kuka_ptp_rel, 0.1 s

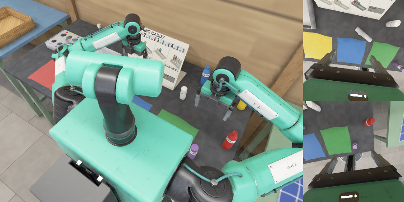R joints 82 38 -60 130 -78 113 -87, 400 -144 352, 0 0 -100, 0 -100 0, 110. L joints 63 55 -46 115 85 -115 53, 513 313 294, 0 0 -100, 0 -100 0, 110. Torso joints 685. Base. Camera -113 -207 1008, 51 34 -79, 56 -83 0

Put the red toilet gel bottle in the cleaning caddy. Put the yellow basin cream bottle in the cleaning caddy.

R: PTP_REL {A1 0.04, A2 -0.10, A3 -0.04, A4 -0.03, A5 0.00, A6 0.02, A7 0.07}
L: PTP_REL {A1 -0.05, A2 0.07, A3 0.03, A4 -0.01, A5 0.01, A6 0.05, A7 -0.07}
SET_base({forward 9.2, left -6.2, turn_left 0.63})
